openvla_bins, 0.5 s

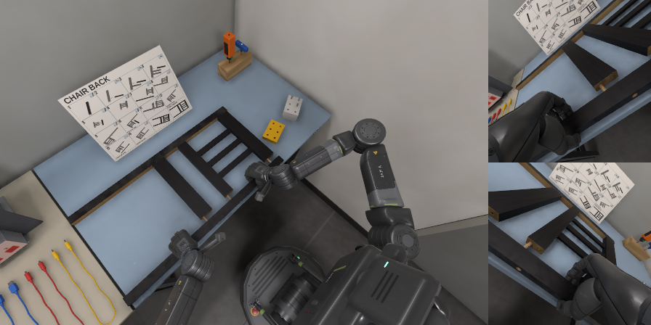R 38 80 978, -5 44 90, -73 -63 27, 32, tips 15 14 125, 21 61 125, 4 61 126, -12 60 121, -27 59 109. L -202 297 858, -6 43 90, 70 66 -27, 32, tips 15 -22 125, 22 -68 126, 4 -69 126, -12 -69 121, -27 -68 109. Base. Camera 930, 7 -42 -90

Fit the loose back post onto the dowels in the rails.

128 128 128 128 128 128 128 128 130 128 128 140 128 128 140 127 128 139 128 128 142 128 128 128 128 128 128 128 124 128 131 128 128 122 128 128 122 128 128 122 128 127 121 128 128 128 128
